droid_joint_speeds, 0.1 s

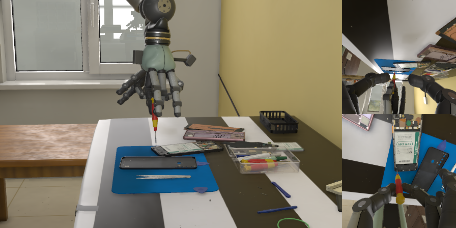R joints 91 -17 -115 93 -71 5 -93, 336 99 802, -5 -15 -99, 37 -92 12, 6, tips 0 -13 144, 23 78 145, 0 11 145, -23 78 145. L joints 75 81 -118 112 -31 24 -63, 349 270 788, 0 -71 -71, 100 0 0, 29, tips 0 24 129, 23 -102 129, 0 -23 131, -23 -103 129. Torso joints 726. Base. Camera 321 -1054 1051, 4 97 -22, 100 -4 0

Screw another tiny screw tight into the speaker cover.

[0.21, -0.11, -0.07, 0.16, 0.06, -0.03, -1.56, 1.00, 0.000, 0.000, 0.000, 0.000, 0.000, 0.000, 0.000, 0.000, 0.000, 0.000, 0.000, 0.000, 0.06, 0.05, 0.03, 0.06, -0.08, 0.00, 0.03, 0.77, 0.000, 0.000, 0.000, 0.000, 0.000, 0.000, 0.000, 0.000, 0.000, 0.000, 0.000, 0.000, -0.030, 0.000, 0.000, 0.00]
